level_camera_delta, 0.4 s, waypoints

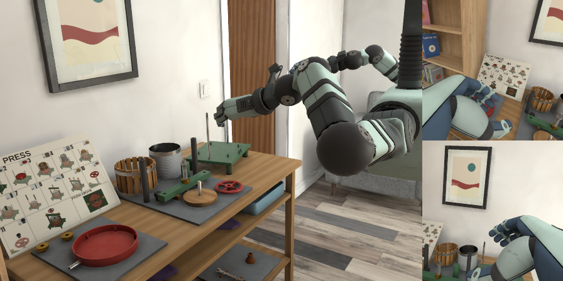R 317 211 1422, -76 57 -31, -59 -42 69, 59, tips 13 3 105, 18 75 106, 3 75 105, -10 76 102. L 38 240 974, -19 57 80, 98 5 19, 32, tips 13 -17 104, 18 -62 105, 3 -61 105, -10 -62 102. Base. Camera 643, -1 30 95, 100 5 0

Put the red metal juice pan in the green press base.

R495499492500500499501t499500500i500500500m500500500 L495503492500500499501t500500500i500500500m500500500r500500500 B574532529
